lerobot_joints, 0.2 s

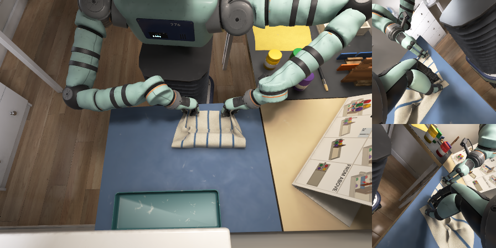R joints 80 28 -61 116 93 -80 22, 373 99 773, 0 1 -100, -13 99 1, 9, tips 13 27 104, 17 52 105, 3 45 105. L joints 49 110 -50 138 132 -40 -46, 361 250 773, 0 -1 -100, -14 99 -1, 4, tips 13 -28 105, 18 -45 106, 3 -45 105. Torso joints 104. Base. Camera 719 161 1471, -39 -9 -92, -12 99 -4
{"right_j1.pos": 80.5, "right_j2.pos": 28.2, "right_j3.pos": -60.7, "right_j4.pos": 115.8, "right_j5.pos": 93.0, "right_j6.pos": -79.9, "right_j7.pos": 22.5, "right_grip.pos": 11, "right_thumb_x.pos": 12.7, "right_thumb_y.pos": 26.7, "right_thumb_z.pos": 104.3, "right_index_x.pos": 17.4, "right_index_y.pos": 51.6, "right_index_z.pos": 104.9, "right_middle_x.pos": 3.3, "right_middle_y.pos": 45.2, "right_middle_z.pos": 105.3, "left_j1.pos": 48.6, "left_j2.pos": 109.7, "left_j3.pos": -50.2, "left_j4.pos": 138.4, "left_j5.pos": 132.4, "left_j6.pos": -39.9, "left_j7.pos": -46.2, "left_grip.pos": 5, "left_thumb_x.pos": 12.7, "left_thumb_y.pos": -28.4, "left_thumb_z.pos": 104.6, "left_index_x.pos": 17.6, "left_index_y.pos": -44.6, "left_index_z.pos": 106.0, "left_middle_x.pos": 3.3, "left_middle_y.pos": -44.8, "left_middle_z.pos": 105.4, "t1.pos": 104.5, "forward.pos": 0.0, "left.pos": 0.0, "turn_left.pos": 0.0}

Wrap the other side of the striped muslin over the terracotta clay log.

{"right_j1.pos": 80.6, "right_j2.pos": 28.1, "right_j3.pos": -60.7, "right_j4.pos": 115.7, "right_j5.pos": 93.0, "right_j6.pos": -79.9, "right_j7.pos": 22.6, "right_grip.pos": 3, "right_thumb_x.pos": 12.7, "right_thumb_y.pos": 30.7, "right_thumb_z.pos": 104.3, "right_index_x.pos": 17.4, "right_index_y.pos": 49.5, "right_index_z.pos": 104.9, "right_middle_x.pos": 3.3, "right_middle_y.pos": 40.2, "right_middle_z.pos": 105.3, "left_j1.pos": 48.8, "left_j2.pos": 109.5, "left_j3.pos": -50.0, "left_j4.pos": 138.4, "left_j5.pos": 132.0, "left_j6.pos": -40.1, "left_j7.pos": -45.5, "left_grip.pos": 0, "left_thumb_x.pos": 12.7, "left_thumb_y.pos": -33.4, "left_thumb_z.pos": 104.6, "left_index_x.pos": 17.6, "left_index_y.pos": -38.1, "left_index_z.pos": 104.4, "left_middle_x.pos": 3.3, "left_middle_y.pos": -39.8, "left_middle_z.pos": 105.4, "t1.pos": 104.5, "forward.pos": 0.0, "left.pos": 0.0, "turn_left.pos": 0.0}
